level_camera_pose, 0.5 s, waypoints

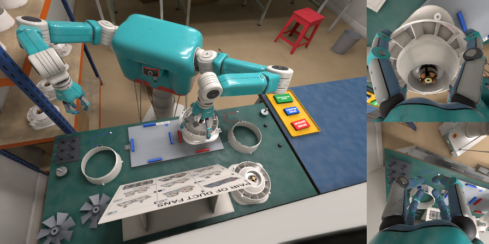R -368 587 428, 1 100 1, 98 -1 -22, 28, tips 0 -21 123, 20 0 123, 0 21 123, -20 0 123. L 110 636 410, -1 100 0, -93 -1 -38, 126, tips 0 81 117, 81 0 117, 0 -80 117, -81 0 117. Base. Camera 764, 5 84 54, 100 -6 0
R408647357501600501598499478028t500500500i500500500m500500500r500500500 L528659353499600500407499462126t500500500i500500500m500500500r500500500 B500500500

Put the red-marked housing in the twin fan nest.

Ri501500500m500501500r499500500 L530671354497600498408496462126t500474508i464500509m500536509r536500509
